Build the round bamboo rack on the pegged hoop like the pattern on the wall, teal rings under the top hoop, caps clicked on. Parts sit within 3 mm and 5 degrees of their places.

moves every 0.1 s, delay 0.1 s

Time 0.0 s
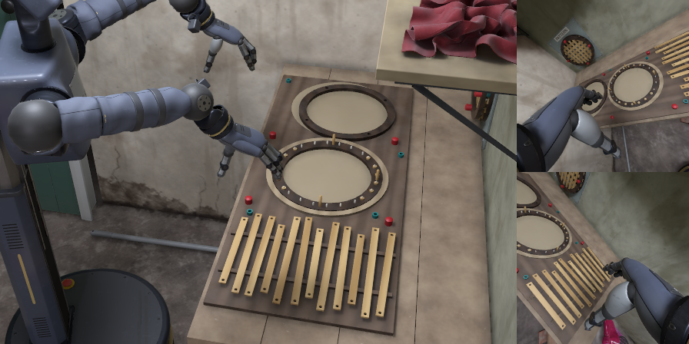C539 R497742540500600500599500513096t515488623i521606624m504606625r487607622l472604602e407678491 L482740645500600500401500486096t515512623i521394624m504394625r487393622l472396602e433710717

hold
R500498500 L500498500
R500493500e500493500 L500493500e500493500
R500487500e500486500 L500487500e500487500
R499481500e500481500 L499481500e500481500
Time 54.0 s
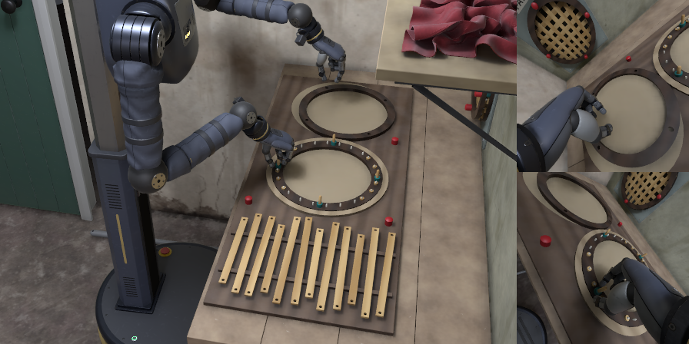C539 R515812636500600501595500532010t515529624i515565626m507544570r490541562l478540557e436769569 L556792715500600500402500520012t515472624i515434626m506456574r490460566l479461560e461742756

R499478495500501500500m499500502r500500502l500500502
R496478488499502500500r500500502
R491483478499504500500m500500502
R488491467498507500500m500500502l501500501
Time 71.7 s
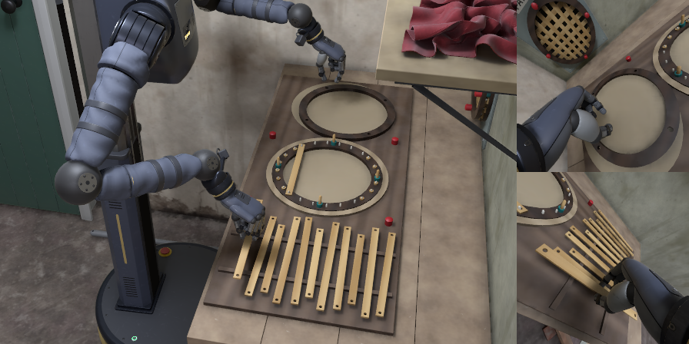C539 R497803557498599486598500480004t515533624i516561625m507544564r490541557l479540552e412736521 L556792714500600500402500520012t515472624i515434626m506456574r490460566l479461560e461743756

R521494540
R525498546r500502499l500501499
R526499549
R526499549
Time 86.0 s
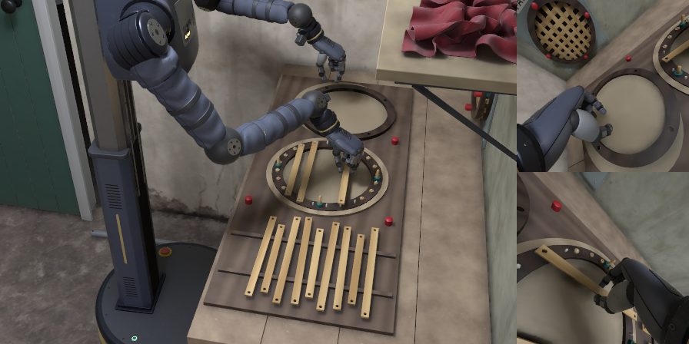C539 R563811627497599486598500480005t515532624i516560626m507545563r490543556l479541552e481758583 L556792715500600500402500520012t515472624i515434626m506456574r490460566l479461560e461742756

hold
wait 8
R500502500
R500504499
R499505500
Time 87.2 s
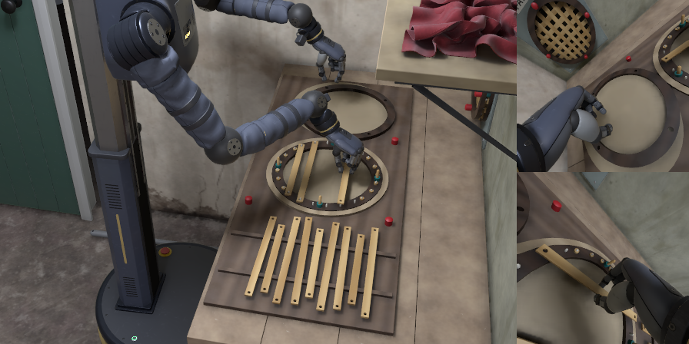C539 R563812627497599486598500480005t515532624i516560626m507545563r490543556l479540552e481758583 L556792715500600500402500520012t515472624i515434626m506456574r490460566l479461560e461742756

R499506500
R500506500
R500504500
R500502500
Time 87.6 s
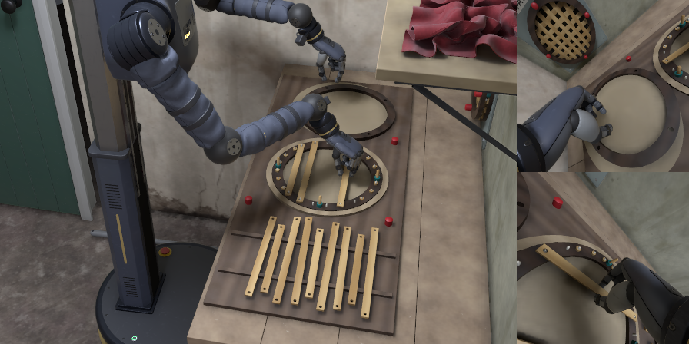C539 R563815627497599485598500480005t515532624i516560626m507545563r490543556l479540552e480758584 L556792715500600500402500520012t515472624i515434626m506456574r490460566l479461560e461742756

hold
hold
hold
Rt501506498i501494498
Rt500501500i500499500
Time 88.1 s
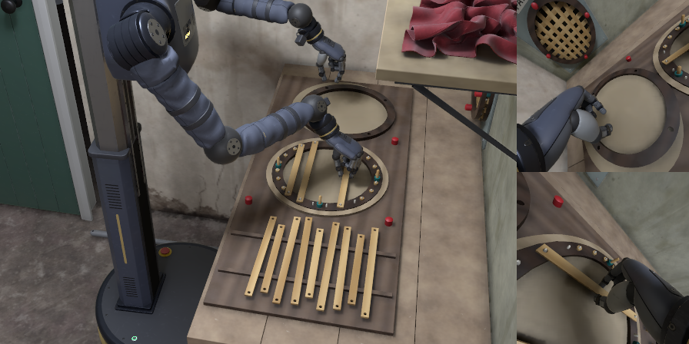C539 R563815627497599486598500480006t515532624i516560626m507545563r490543556l479540552e480758584 L556792715500600500402500520012t515472624i515434626m506456574r490460566l479461560e461742756

Rt500498500i500501500
Rt500497500i500503500
Rt500496500i499504500
hold
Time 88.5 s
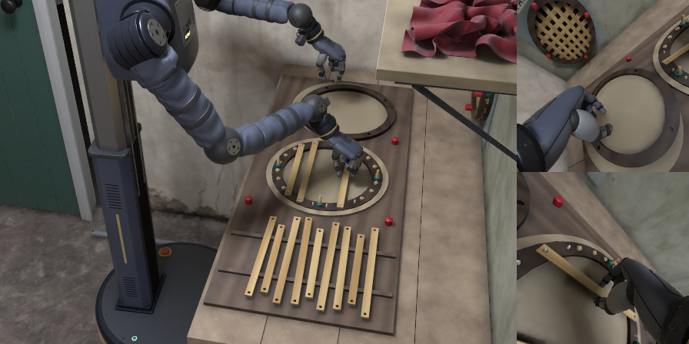C539 R563815627497599486598500480009t515529624i516562626m507545563r490543556l479540552e480758584 L556792715500600500402500520012t515472624i515434626m506456574r490460566l479461560e461742756

Rt500499500i499503500m500500502r500499502l500499502
Rt500501500m500500504r500500504l500499503
Rm500500505r500499504
Rm500497506r500497504
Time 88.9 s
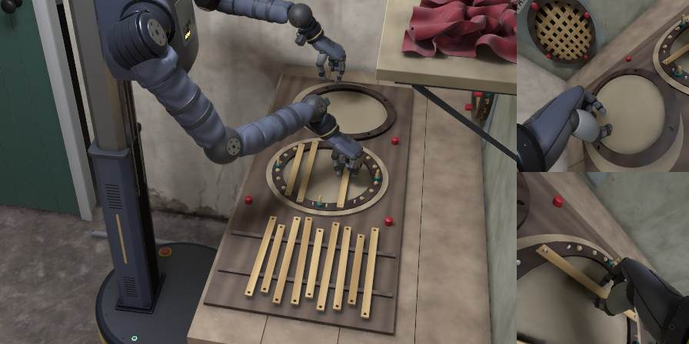C539 R563815627497599486598500480012t515528625i515566626m507545567r490543560l479539555e480758584 L556792715500600500402500520012t515472624i515434626m506456574r490460566l479461560e461742756

R500498500m500498505r500497504l500500503
R500495500m500499504r500498504l500500503
R500490496r500500502l500500503
R501486489m500500502r500500502
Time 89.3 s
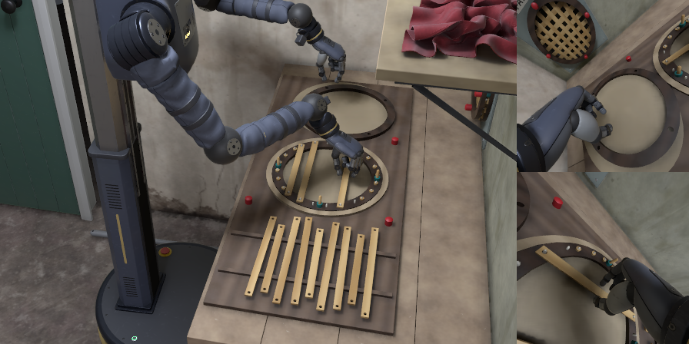C539 R563813626497599486598500480011t515528625i515566626m507543572r490540564l478539558e480758583 L556792715500600500402500520012t515472624i515434626m506456574r490460566l479461560e461742756

R501486477m499500502l500500502
R503488465r500500502
R503492456501500500500m500501501r500501501e495499466
R504496450m500501501l501500500e493497462
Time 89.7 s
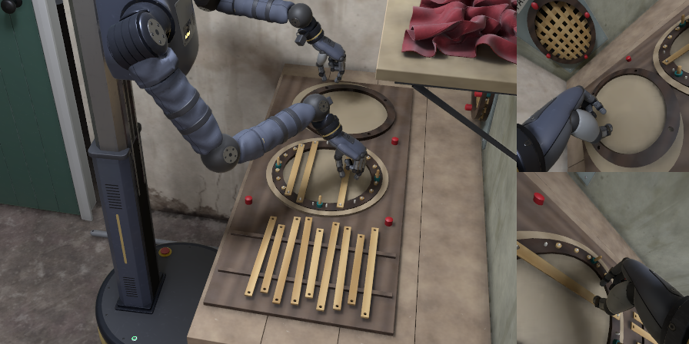C539 R564808612497599486598500480011t515528625i515566626m506543573r490540566l478539560e479758572 L556792715500600500402500520012t515472624i515434626m506456574r490460566l479461560e461742756

R504498446
R504499446
R504500447
R504500446
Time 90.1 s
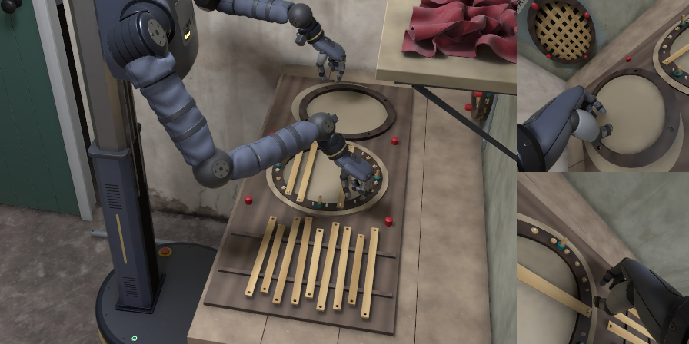C539 R566807592497599486598500480011t515528625i515566626m506543574r490540566l479539559e476757560 L556792715500600500402500520012t515472624i515434626m506456574r490460566l479461560e461742756

R504500446
R504500446e493488469
R504500446
R504499446
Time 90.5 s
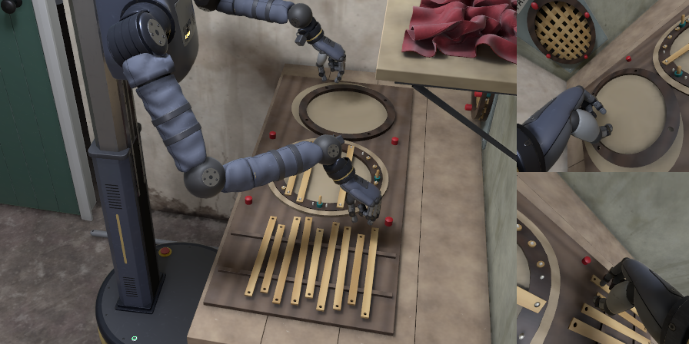C539 R568807565497599487598500480011t515528625i515566626m506543574r490540566l479539559e472751544 L556792715500600500402500520012t515472624i515434626m506456574r490460566l479461560e461743756

R503500448
R504501449
R504502455
R503504465
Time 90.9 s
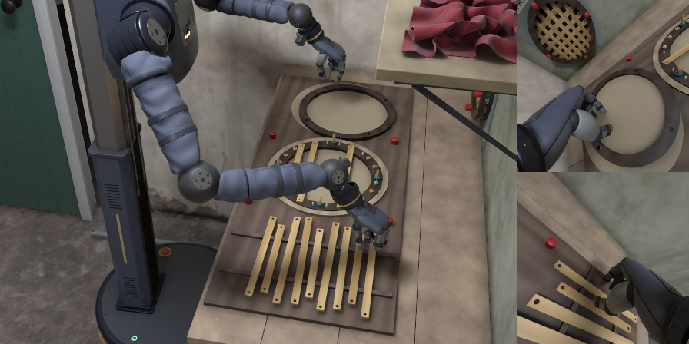C539 R570808544497599487598500480011t515528625i515566626m506543574r490540566l479539559e470747536 L556792715500600500402500520012t515472624i515434626m506456574r490460566l479461560e461742756

R501506477
R500506489500499500500
R500504497
hold
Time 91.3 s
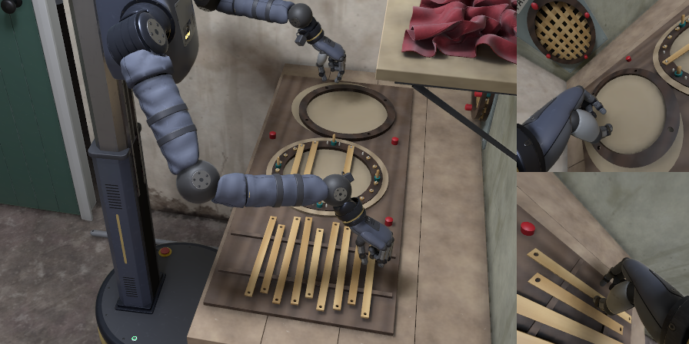C539 R570810537497599487598500481011t515528625i515566626m506543574r490540566l479539559e470746535 L556792715500600500402500520012t515472624i515434626m506456574r490460566l479461560e461742756

hold
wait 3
R499503500
R499506501
R499510501
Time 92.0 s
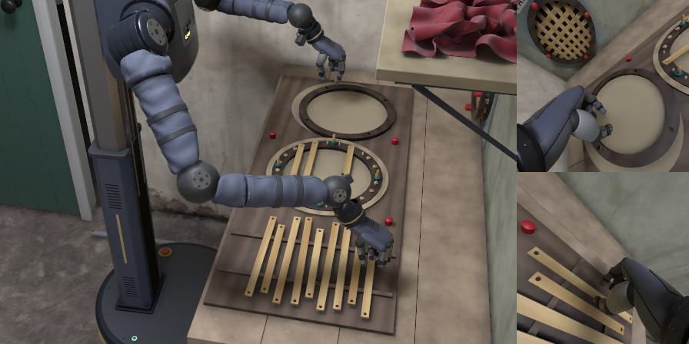C539 R570811537497599487598500481011t515528625i515566626m506543574r490540566l479539559e470746535 L556792715500600500402500520012t515472624i515434626m506456574r490460566l479461560e461742756

R498512500
R499510499
R500507500
hold
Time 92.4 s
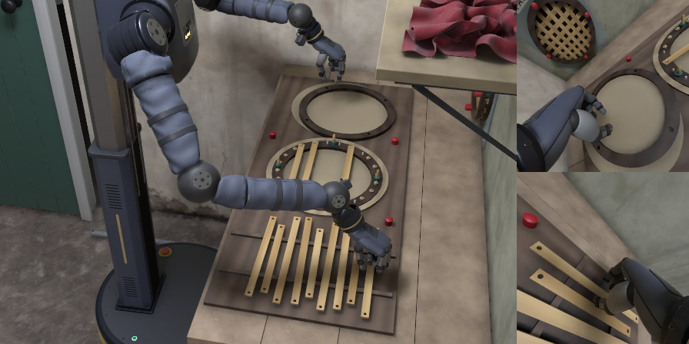C539 R570815537497599487598500481011t515528625i515566626m506543574r490540566l479539559e470747537 L556792715500600500402500520012t515472624i515434626m506456574r490460566l479461560e461742756

hold
R500500500
hold
Rt500505500i501493500
hold
Rt500505500i501492500
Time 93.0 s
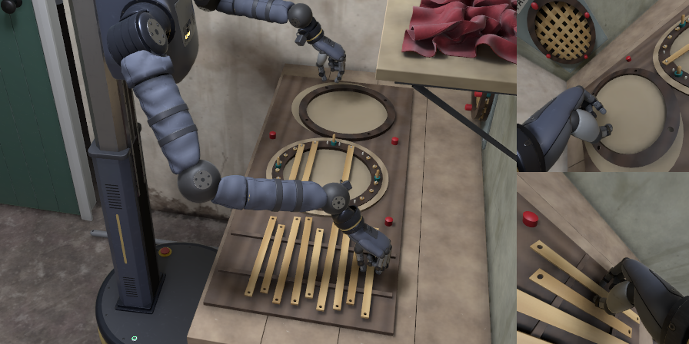C539 R570816537497599487598500481008t515530625i515563626m506543574r490540566l479539559e470747537 L556792715500600500402500520012t515472624i515434626m506456574r490460566l479461560e461743756

Rt500502499i500496499
Rt500506498i501492497m500500499r500500499l500500499
Rt501511497i502489496m500500497r500500497l500500497
Rt501513496i502488496
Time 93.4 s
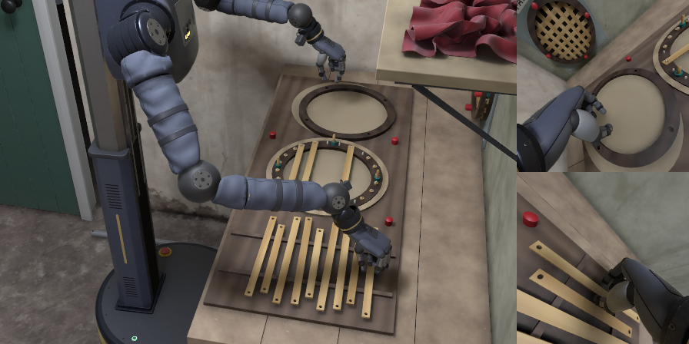C539 R570816537497599487598500481006t515531625i516559626m506544573r490540565l479539558e470747537 L556792715500600500402500520012t515472624i515434626m506456574r490460566l479461560e461743756

Rm500500497r500500497
R500499500m500500497r500500497l501501498
R500496500m500500497l501501498
R500492500m500500497r500500497l501501498
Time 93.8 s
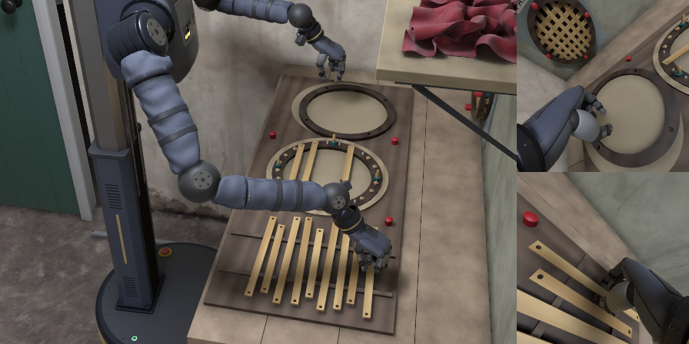C539 R570815537497599487598500481005t515532624i516560626m506544569r491540561l479540555e470747537 L556792715500600500402500520012t515472624i515434626m506456574r490460566l479461560e461743756

R500485500m500500497r500500497l500500498
R499479500
R499476505m500500497r499501497l500500498e497493490
R498477512
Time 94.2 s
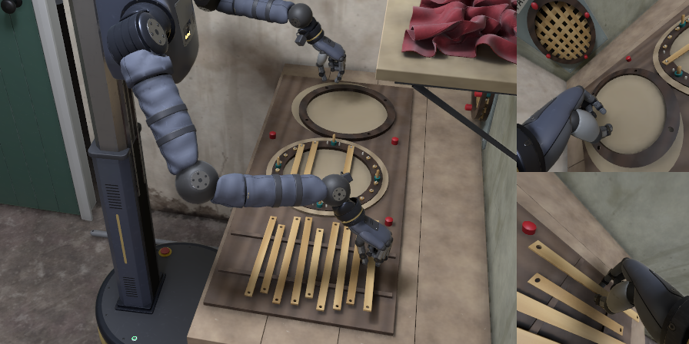C539 R570807538497599487598500481005t515532624i516560626m506544566r490540558l479540553e469745533 L556792715500600500402500520012t515472624i515434626m506456574r490460566l479461560e461743756

R496483524t502512497m500500497l500501498
R495489535
R493496544
R492499549m500501499r500502499l500501499
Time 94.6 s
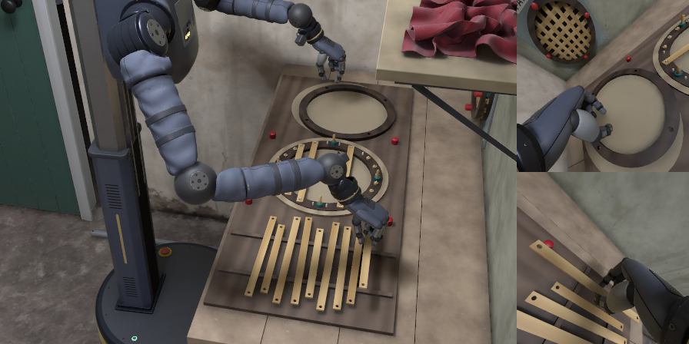C539 R567802552497599487598500481005t515532624i516560626m506544564r490541557l478541551e469747536 L556792715500600500402500520012t515472624i515434626m506456574r490460566l479461560e461743756

R492500552
R492500552
R492500551e507510522
R492500551
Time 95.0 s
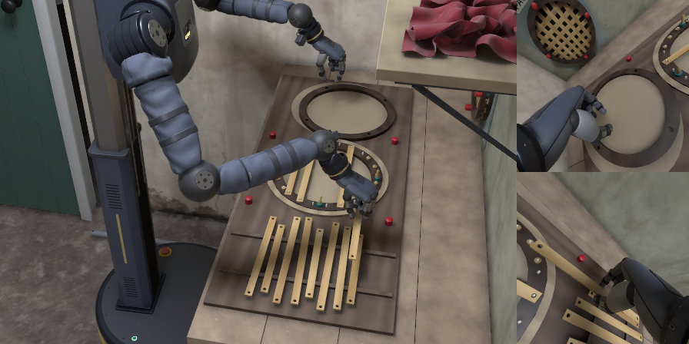C539 R563802575497599487598500481005t515532624i516560626m507545563r490543556l478542551e470753545 L556792715500600500402500520012t515472624i515434626m506456574r490460566l479461560e461743756

R493500551
R492500552
R492500552
R492500551
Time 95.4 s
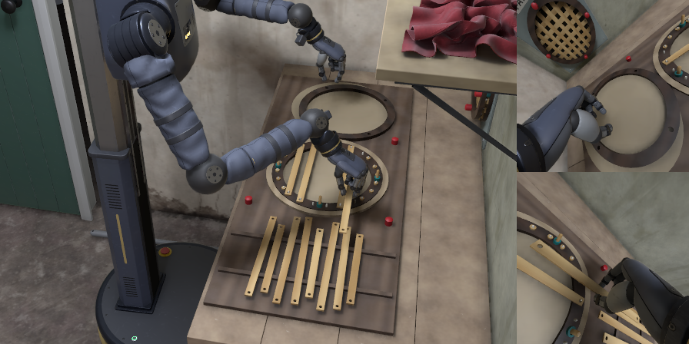C539 R560802597497599487598500481005t515532624i516560626m507545563r490543556l478542551e473757558 L556792715500600500402500520012t515472624i515434626m506456574r490460566l479461560e461742756

R492500551e509505531
R492500550e509503532
R493502546500501500500e507503532
R494505541e505502530
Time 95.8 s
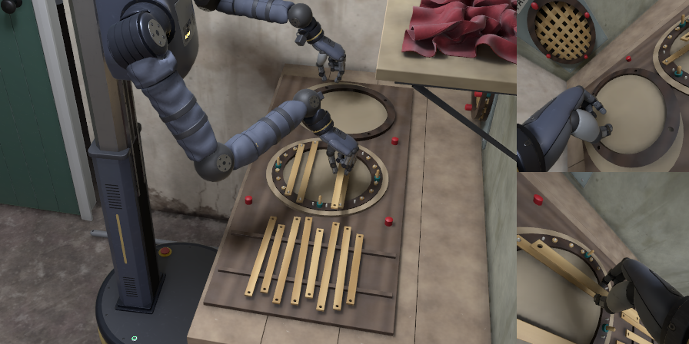C539 R556802619497599487598500480005t515532624i516560626m507545563r490543556l478542551e476759572 L556792715500600500402500520012t515472624i515434626m506456574r490460566l479461560e461743756

R495509530
R497513519
R498517509
R499517502
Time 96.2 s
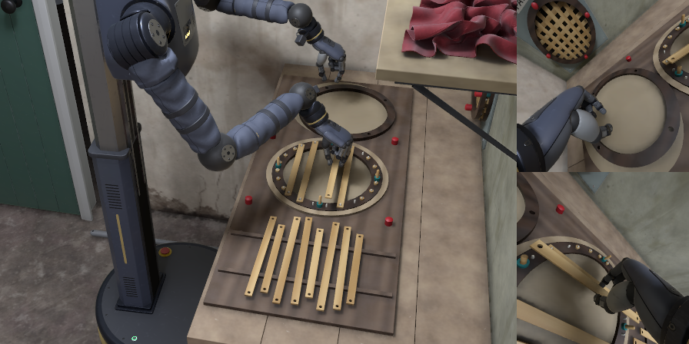C539 R555808628497599486598500480005t515532624i516560626m507545563r490543556l478542551e477760580 L556792715500600500402500520012t515472624i515434626m506456574r490460566l479461560e461742756

R500513500
R500507500
R500503500
hold
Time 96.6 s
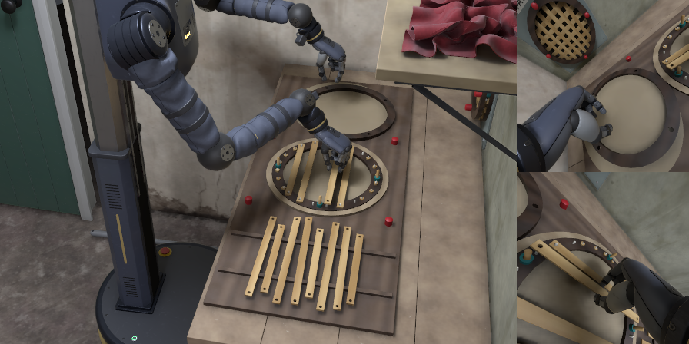C539 R555812628497599487598500480005t515532624i516560626m507545563r490543556l478542551e476760581 L556792715500600500402500520012t515472624i515434626m506456574r490460566l479461560e461742756

hold
hold
Rl501499501
hold
hold
Rl501499501
hold
Rl501499501
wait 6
R499500500
R498501500
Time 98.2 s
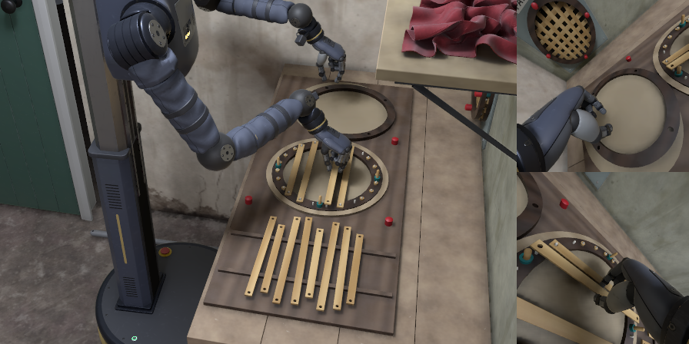C539 R555811628497599487598500480005t515532624i516560626m507545563r490543556l479540552e476760580 L556792715500600500402500520012t515472624i515434626m506456574r490460566l479461560e461742756

R497503499
R498505499
R499506500
R499506500
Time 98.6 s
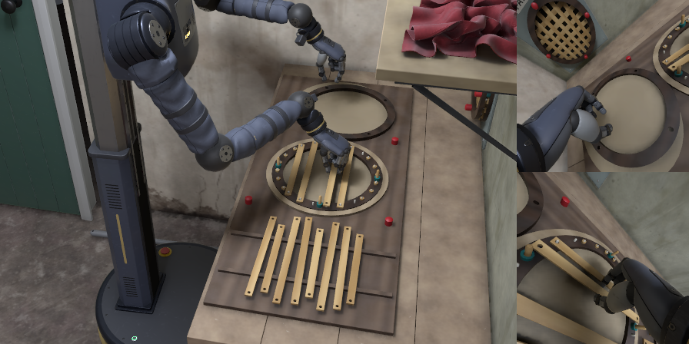C539 R554813628497599487598500480005t515532624i516560626m507545563r490543556l479540552e475761580 L556792715500600500402500520012t515472624i515434626m506456574r490460566l479461560e461742756

R499505500
R500504500
hold
hold
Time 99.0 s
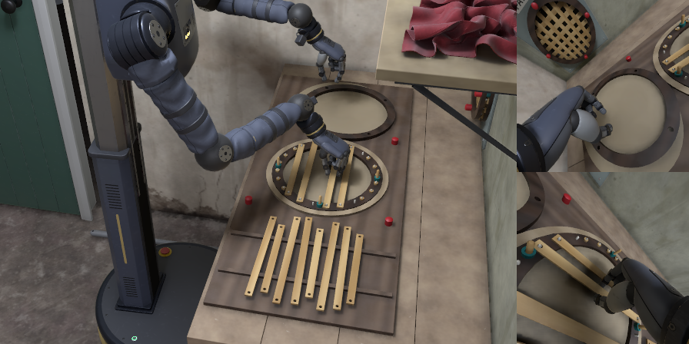C539 R554815628497599487598500480005t515532624i516560626m507545563r490543556l479540552e475761581 L556792715500600500402500520012t515472624i515434626m506456574r490460566l479461560e461742756

hold
Rt501506498i501494498l500500501
Rt500501500i500499500l500500501
Rt500498500i500501500l501500500
Rt500497500i500503500l501500500
Rt500496500i499504500
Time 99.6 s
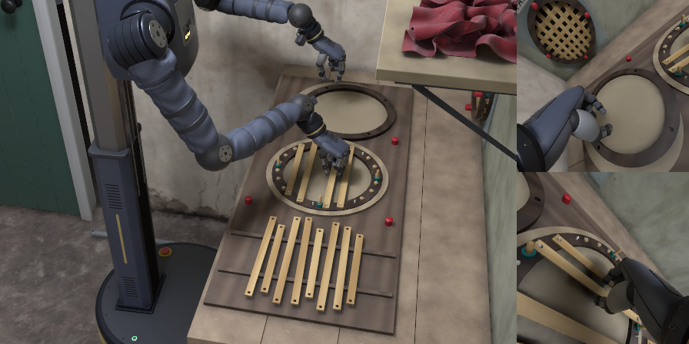C539 R554815628497599487598500480009t515529625i516562626m507545563r490543556l479540552e475761581 L556792715500600500402500520012t515472624i515434626m506456574r490460566l479461560e461742756

hold
Rt500499500i500503500m500500502r500498502l500499502
Rt500501500m500501503r500498504l500500503
Rm500501503r500499504
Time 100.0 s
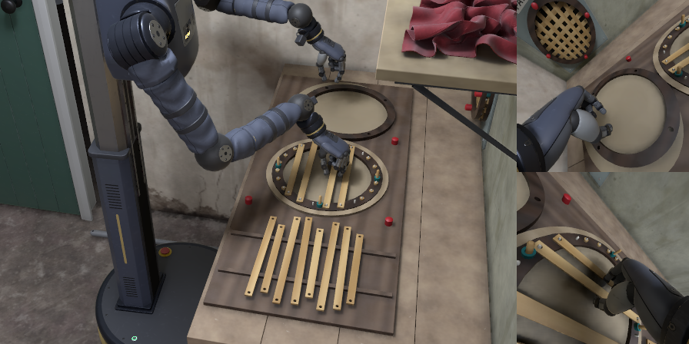C539 R554815628497599487598500480013t515527625i515565626m507545564r490541558l479539554e475761581 L556792715500600500402500520012t515472624i515434626m506456574r490460566l479461560e461742756

Rm500500502r500500502l500500502
R500498500i499501500r500500501
R500495500m500499501
R500489496m500500502r500500502l501500501
